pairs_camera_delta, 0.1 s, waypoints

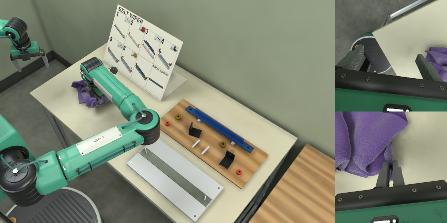R -306 -54 1420, -4 57 82, 70 60 -39, 8. L -607 -203 1426, 1 62 79, 97 -18 13, 110. Base. Camera 1131, -1 -62 -79

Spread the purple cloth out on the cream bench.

R: position x=-17 y=-70 z=-63 rotation rx=-1.1 ry=+2.2 rz=+1.3 grip=-3 | L: position x=+0 y=+0 z=-1 rotation rx=+0.1 ry=+0.0 rz=+0.0 | base forward=+0 left=+1 turn_left=+0.0
